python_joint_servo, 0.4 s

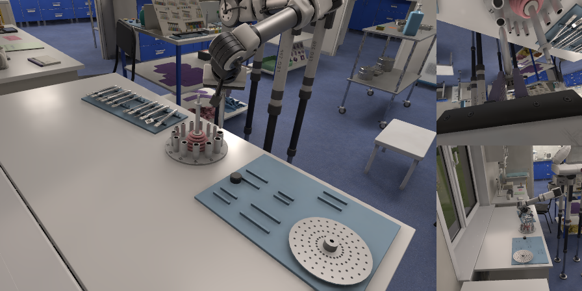R joints -87 107 107 103 42 100 -50, 519 210 200, -53 -46 -71, 67 -75 -1, 17. Torso joints 648. Base. Camera 1138 751 529, -64 -56 -53, -69 72 7
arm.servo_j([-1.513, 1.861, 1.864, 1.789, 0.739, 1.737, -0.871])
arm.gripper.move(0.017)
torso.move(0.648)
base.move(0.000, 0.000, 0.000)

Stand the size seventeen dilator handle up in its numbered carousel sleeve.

arm.servo_j([-1.499, 1.819, 1.905, 1.783, 0.782, 1.703, -0.863])
arm.gripper.move(0.000)
